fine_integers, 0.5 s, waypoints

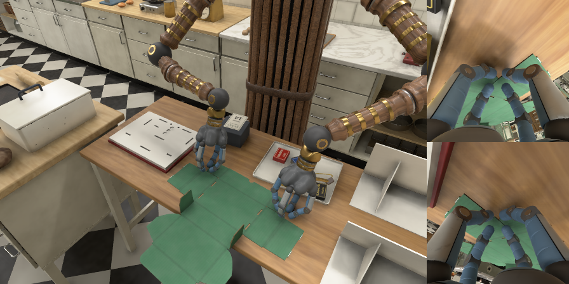R 587 -120 23, 38 -4 -93, 21 98 4, 30, tips 0 -25 179, 22 -5 177, 0 25 179, -25 0 179. L 678 226 22, 35 -14 -93, 30 95 -4, 30, tips 0 25 179, 21 5 177, 0 -25 179, -24 0 179. Base. Camera 1333 276 863, -69 -33 -65, -41 91 -3
58670,-11979,2281,3047,27372,31,3027,0,-2509,17859,2227,-476,17716,-4,2478,17888,-2478,3,17888,67821,22594,2238,4069,27359,-1302,3011,0,2473,17892,2149,515,17710,42,-2498,17889,-2441,22,17905,0,0,0

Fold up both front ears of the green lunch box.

58678,-11992,2053,3140,27130,2238,3094,0,-2591,17947,2968,555,18103,1,2513,17837,-2513,3,17838,67827,22451,1958,3944,27415,-3635,3023,0,2551,17919,3174,-591,18184,-7,-2498,17933,-2468,26,17917,10,-5,-2
